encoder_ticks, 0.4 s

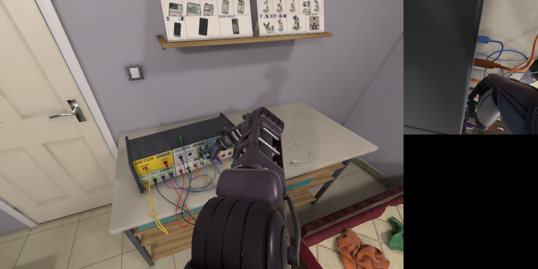R joints 155 93 144 56 -164 -52 69, 322 -586 937, 95 28 -14, -18 12 -98, 0, tips 10 31 90, 15 46 93, 5 38 52, -8 36 47, -19 35 43. Torso joints 771. Base. Head -66 39. Camera 83 -80 1504, 31 -71 -63, -92 -40 0
3808,3104,3689,2682,181,1457,2832,0,10,31,90,15,46,93,5,38,52,-8,36,47,-19,35,43,771,0,0,2048,1292,2492

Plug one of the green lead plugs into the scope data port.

3772,3077,3671,2714,260,1462,2781,0,17,50,78,21,27,77,5,38,52,-8,36,47,-18,35,43,771,0,0,2048,1292,2492
